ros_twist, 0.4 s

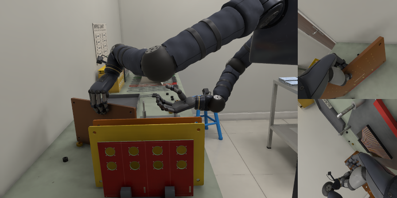R 425 208 181, 54 54 65, 65 23 -73, 46, tips 15 17 124, 21 78 126, 4 78 125, -13 78 121, -27 80 110. L 523 462 161, 0 0 -100, 0 -100 0, 3, tips 16 -37 124, 20 -56 125, 4 -54 125, -12 -52 122, -28 -52 110. Base. Camera -166 981 448, 63 -72 -29, -76 -65 -5

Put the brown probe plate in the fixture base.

right_twist: {linear: {x: 0.000, y: 0.000, z: 0.000}, angular: {x: 0.00, y: 0.00, z: 0.00}}
right_gripper: {position: 0.046}
right_thumb: {thumb_x: 0.000, thumb_y: 0.000, thumb_z: 0.000}
right_index: {index_x: 0.000, index_y: 0.000, index_z: 0.000}
right_middle: {middle_x: 0.000, middle_y: 0.000, middle_z: 0.000}
right_ring: {ring_x: 0.000, ring_y: 0.000, ring_z: 0.000}
right_little: {little_x: 0.000, little_y: 0.000, little_z: 0.000}
left_twist: {linear: {x: 0.000, y: -0.001, z: 0.007}, angular: {x: 0.00, y: 0.00, z: 0.00}}
left_gripper: {position: 0.000}
left_thumb: {thumb_x: -0.002, thumb_y: 0.001, thumb_z: 0.002}
left_index: {index_x: -0.002, index_y: 0.004, index_z: -0.001}
left_middle: {middle_x: -0.001, middle_y: 0.003, middle_z: -0.001}
left_ring: {ring_x: 0.000, ring_y: 0.000, ring_z: 0.000}
left_little: {little_x: 0.000, little_y: 0.000, little_z: 0.000}
cmd_vel: {linear: {x: 0.000, y: 0.000}, angular: {z: 0.000}}
